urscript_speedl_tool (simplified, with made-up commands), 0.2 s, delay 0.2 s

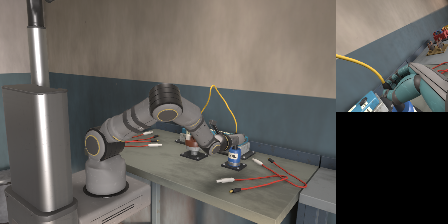R 292 327 1131, 17 18 97, 98 -3 -17, 8, tips 13 29 104, 18 50 105, 4 50 105. Base. Camera 463, 0 19 98, 100 -1 0

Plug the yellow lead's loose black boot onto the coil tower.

speedl(in_tool([-0.017, 0.004, 0.003, 0.00, 0.00, 0.00]), a=5)
rq_move(255)
set_thumb([0.000, 0.000, 0.000])
set_index([0.000, 0.000, 0.000])
set_middle([0.000, 0.000, 0.000])
set_base([0.000, 0.000, 0.00])
